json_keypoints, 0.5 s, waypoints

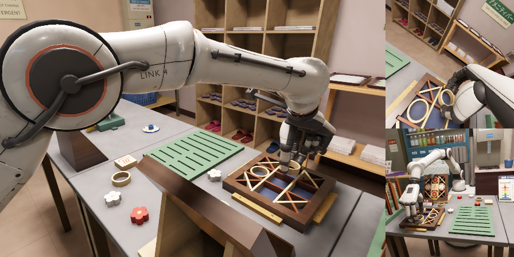R 830 -122 56, -5 4 -100, 100 -1 -5, 47, tips 21 33 176, 34 101 178, 9 101 178, -14 61 79, -31 60 72. Base. Camera 237 -324 416, 64 65 -40, 71 -71 -2
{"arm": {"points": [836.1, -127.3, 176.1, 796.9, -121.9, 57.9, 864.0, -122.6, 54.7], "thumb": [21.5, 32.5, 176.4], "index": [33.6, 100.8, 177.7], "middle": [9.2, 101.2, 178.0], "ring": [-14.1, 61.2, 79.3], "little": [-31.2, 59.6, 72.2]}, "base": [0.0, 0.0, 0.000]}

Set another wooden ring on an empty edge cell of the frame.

{"arm": {"points": [832.8, -123.2, 172.6, 805.4, -122.7, 52.9, 858.0, -123.3, 52.4], "thumb": [22.2, 41.4, 174.9], "index": [32.9, 96.6, 177.0], "middle": [9.2, 95.2, 176.0], "ring": [-14.3, 61.6, 79.0], "little": [-30.7, 59.6, 72.3]}, "base": [0.1, 0.0, 0.000]}
